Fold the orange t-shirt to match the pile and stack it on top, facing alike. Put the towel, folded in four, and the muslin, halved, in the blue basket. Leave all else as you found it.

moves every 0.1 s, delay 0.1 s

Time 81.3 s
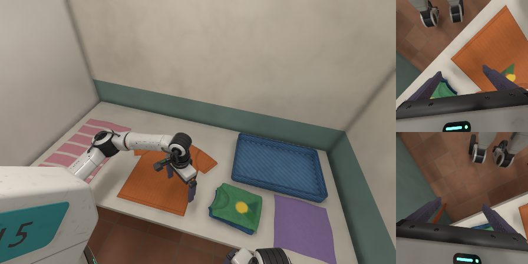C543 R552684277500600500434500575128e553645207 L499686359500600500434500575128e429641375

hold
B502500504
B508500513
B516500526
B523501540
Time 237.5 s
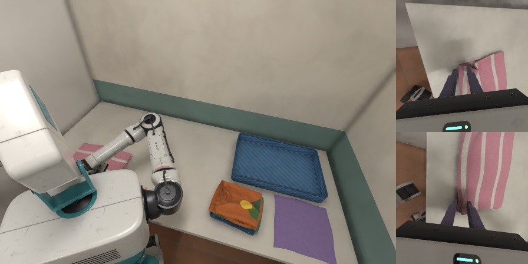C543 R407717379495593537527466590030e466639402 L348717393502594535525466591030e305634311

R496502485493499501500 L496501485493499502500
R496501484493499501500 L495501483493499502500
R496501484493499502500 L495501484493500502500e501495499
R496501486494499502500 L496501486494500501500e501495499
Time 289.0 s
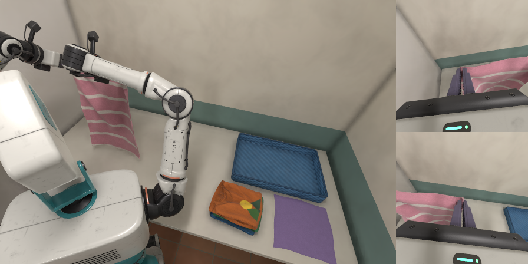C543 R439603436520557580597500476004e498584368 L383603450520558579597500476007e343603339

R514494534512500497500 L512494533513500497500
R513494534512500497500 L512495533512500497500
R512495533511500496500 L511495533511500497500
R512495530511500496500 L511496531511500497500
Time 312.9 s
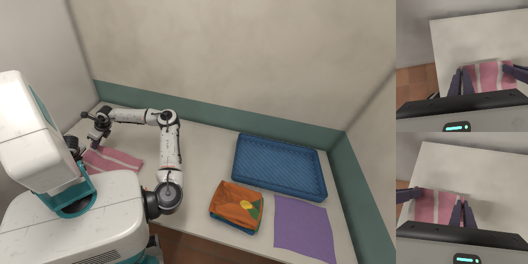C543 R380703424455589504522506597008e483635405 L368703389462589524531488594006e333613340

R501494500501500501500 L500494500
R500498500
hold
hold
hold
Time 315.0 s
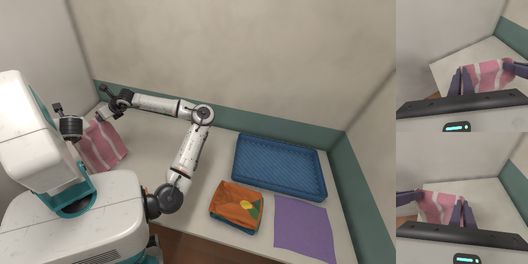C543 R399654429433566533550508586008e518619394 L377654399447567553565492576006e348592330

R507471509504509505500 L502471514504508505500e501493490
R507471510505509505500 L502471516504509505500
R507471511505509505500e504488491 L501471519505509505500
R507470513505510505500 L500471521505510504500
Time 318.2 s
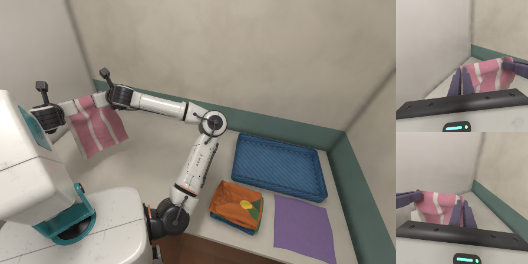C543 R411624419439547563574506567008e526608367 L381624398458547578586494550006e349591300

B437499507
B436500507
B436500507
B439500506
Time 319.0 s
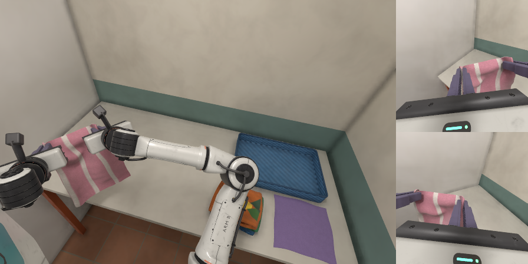C543 R425623370436547561572506570008e541608323 L396623348455546577585494553006e367591250

B480500503
B491500501
B498500497
B501500491
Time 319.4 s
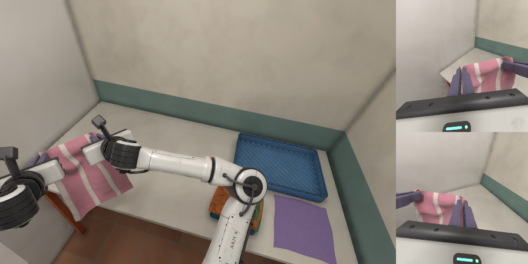C543 R427624365436547561571506570008e543608319 L398623342455546576584494553006e369591244

B500500483
B500500475
R502499500 B499500468
L501500500 B499500461
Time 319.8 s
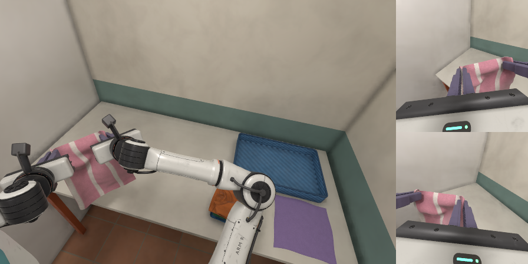C543 R437624368441547566576506565008e550608313 L406624348461546579588494547006e371591251

R501500500 B500500455
L501500500 B500500449
L501500501 B500500443
R501500500 B500500437
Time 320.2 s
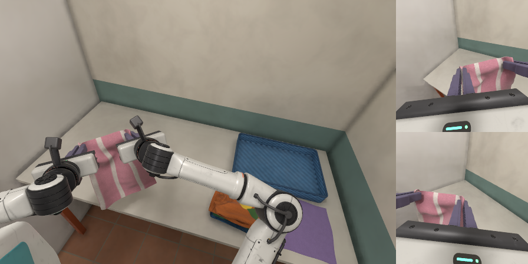C543 R460624371451547574585506552008e563608299 L426624356473546584594494533006e377591266

L501499500500501500500 B500500432
R501500500 L500500500 B500500428
B500500425
B500500422
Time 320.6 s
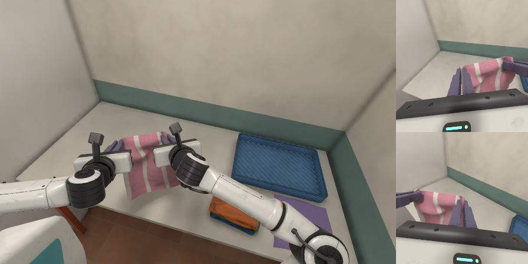C543 R493624369469547583594506532007e577609276 L456624361493547588599494511006e388591285

B500500420
B500500419
R500500500500501500500 B500500418
B500500418
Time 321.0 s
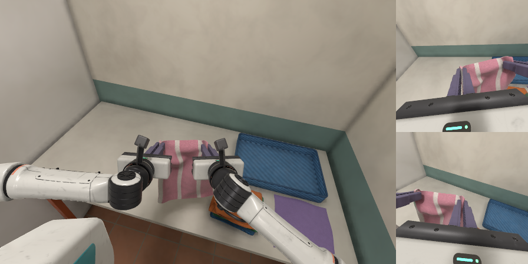C543 R524624360487547588599506511007e585609255 L486624360512547588599494489006e401591298

B500500418
B500500420
B500500422
B500500425
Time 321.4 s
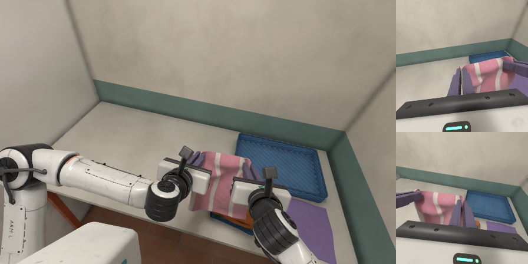C543 R556624342510547588599506486007e589609224 L520624351533547582594494465006e421591313

B500500429
B500500433
B500500437
B500500443
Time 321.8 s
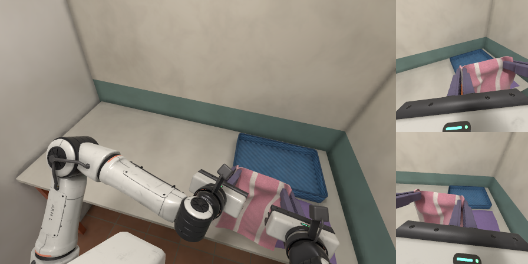C543 R581624317530547583593506463007e584609192 L548624335552547572583494444006e447591322

B500500449
B500500455
B500500461
R499500501 B500500468
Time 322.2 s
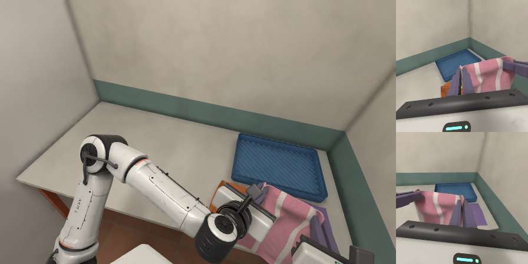C543 R593624300542547578586506450007e579609176 L563624322562547564574494433006e461591324

L499500501 B500500476
B500500484
R500499501500500500500 L499500501500500500500 B500500491
hold
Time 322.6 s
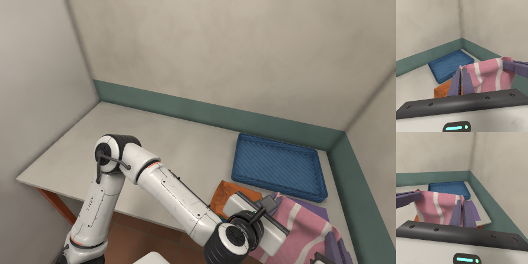C543 R597624294546547576584506445007e576608170 L568624317565547560570494429006e466591324

hold
hold
hold
hold
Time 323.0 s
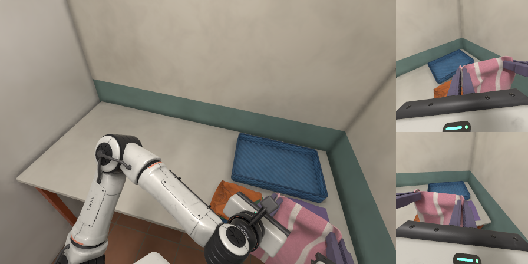C543 R597624294546547576584506446007e576608170 L568624317565547560570494429006e466591324

hold
hold
hold
hold
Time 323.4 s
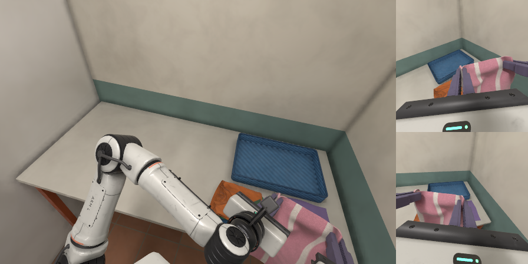C543 R597624294546547576584506445007e576608170 L568624317565547560570494429006e466591324

hold
hold
hold
hold
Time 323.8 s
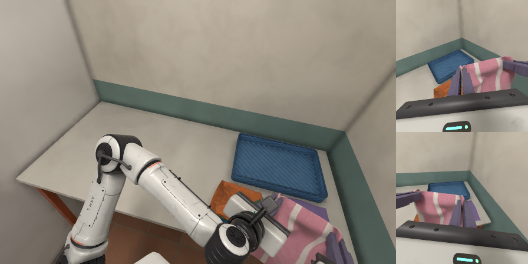C543 R597624294546547576584506445007e576608170 L568624317565547560570494429006e466591324

hold
hold
hold
hold
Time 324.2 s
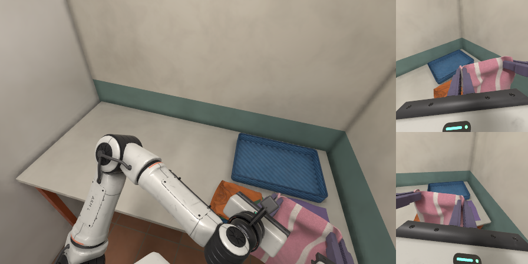C543 R597624294546547576584506445007e576608170 L568624317565547560570494429006e466591324

hold
hold
hold
hold
hold
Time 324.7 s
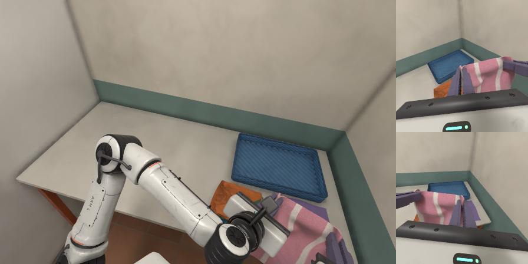C543 R597624294546547576584506445007e576608170 L568624317565547560570494429006e466591324

hold
hold
hold
B501500501
B507500505
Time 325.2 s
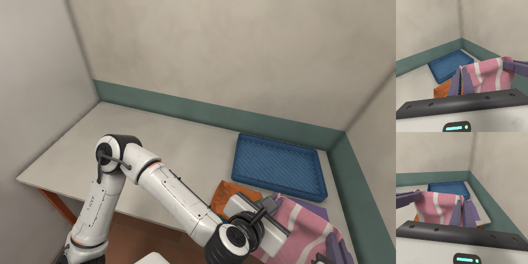C543 R597624294546547576584506445007e576608170 L568624317565547560570494429006e466591324

B517500513
B529501521
R501502502 B540501529
L500501502 B549501535
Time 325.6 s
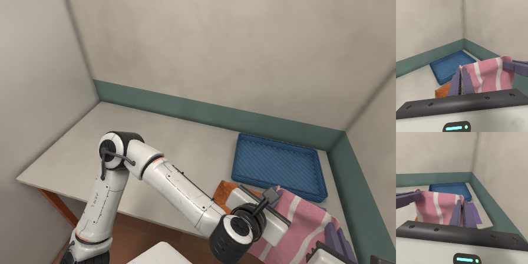C543 R601623305542547578586506449007e588608184 L571623327562546563573494432006e469591331

B556502540
R500500502 B561503544
R500500502 B564503546
R500500501500499500500 B564503547
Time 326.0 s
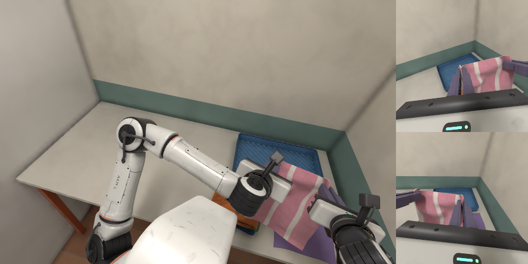C543 R608624333534547582591506459007e607608208 L576624352555546569580494440006e474591343

B562502546
B559502543
B553502538
B545502533
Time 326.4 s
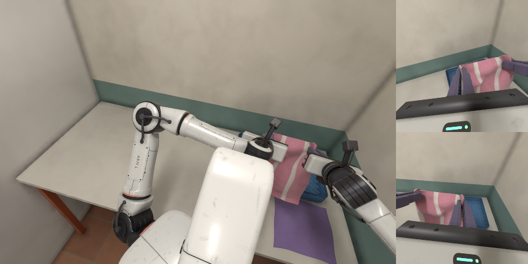C543 R613624369522547586596506473007e629608245 L579624383545547576588494452006e479591360

B535501526
B525500519
R500499497 L500499498 B514500510
hold
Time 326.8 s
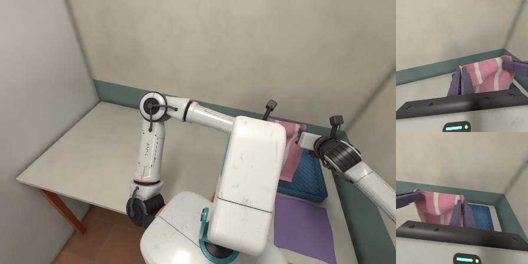C543 R613624392514547587598506481007e641608270 L578624403538547580591494460006e480591371

hold
L500499499
hold
hold
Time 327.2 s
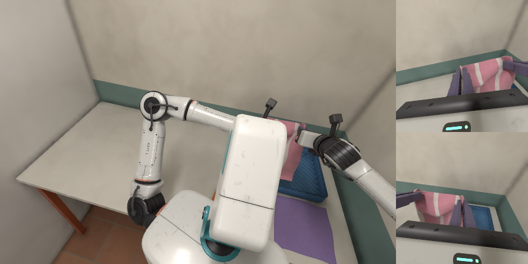C543 R613624392514547587598506481007e640608269 L578624403538546580592494460006e480591371

hold
hold
hold
hold
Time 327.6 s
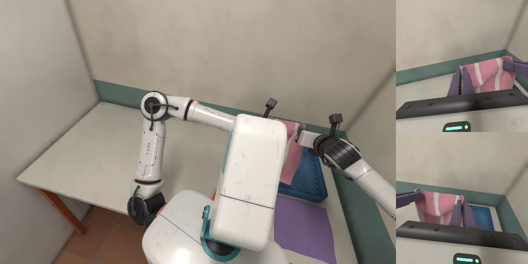C543 R613624392514547587598506481007e641609270 L578624403538547580592494460006e481591371

hold
hold
hold
hold
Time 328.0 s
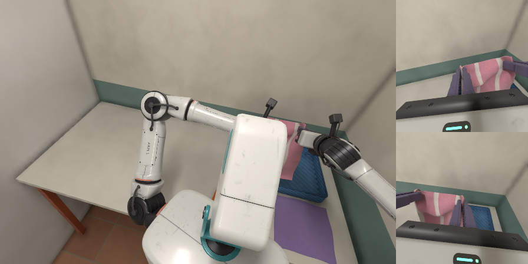C543 R613624392514547587598506481007e641609270 L578624403538547580592494460006e481591371

hold
hold
hold
hold
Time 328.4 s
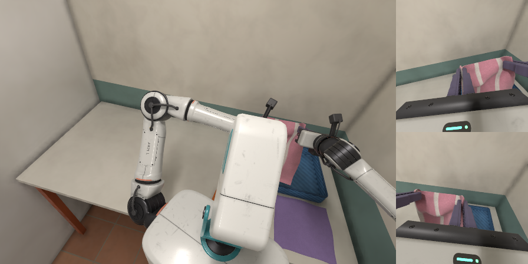C543 R613624392514547587598506481007e641609270 L578624403538547580592494460006e481591371

hold
hold
hold
hold
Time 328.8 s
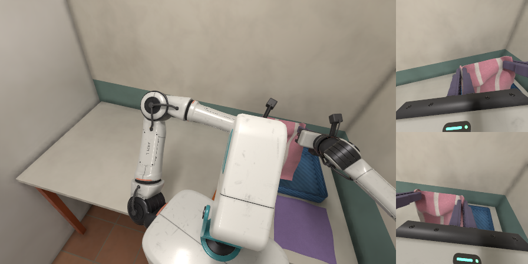C543 R613624392514547587598506481007e641609270 L578624403538547580592494460006e481591371

hold
hold
hold
hold
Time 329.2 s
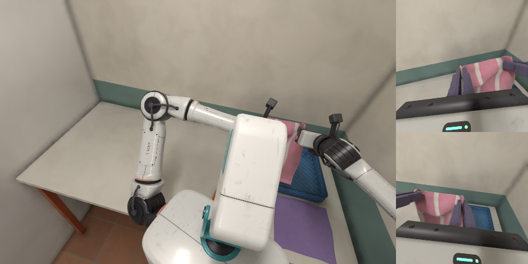C543 R613624392514547587598506481007e641609270 L578624403538547580592494460006e481591371

hold
hold
hold
hold
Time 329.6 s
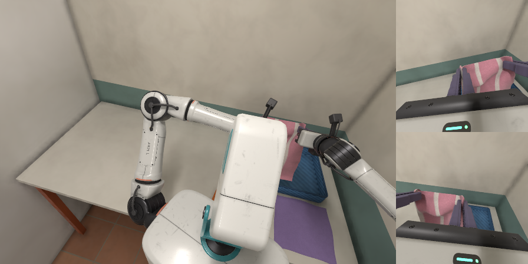C543 R613624392514547587598506481007e641609270 L578624403538547580592494460006e481591371

hold
hold
hold
hold
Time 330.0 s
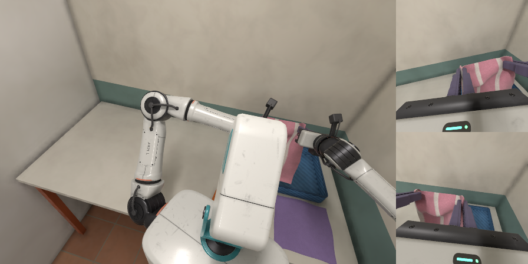C543 R613624392514547587598506481007e641609270 L578624403538547580592494460006e481591371

hold
hold
hold
hold
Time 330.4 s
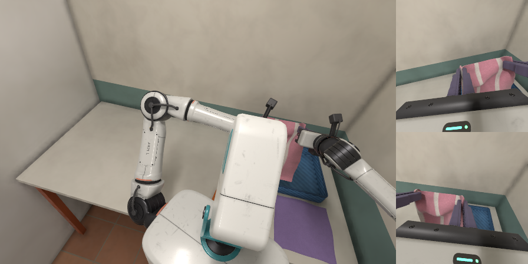C543 R613624392514547587598506481007e641609270 L578624403538547580592494460006e481591371

hold
hold
hold
hold
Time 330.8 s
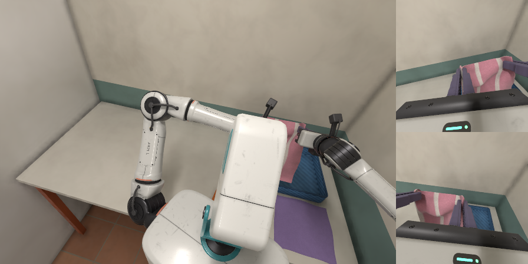C543 R613624392514547587598506481007e641609270 L578624403538547580592494460006e481591371

hold
hold
hold
hold
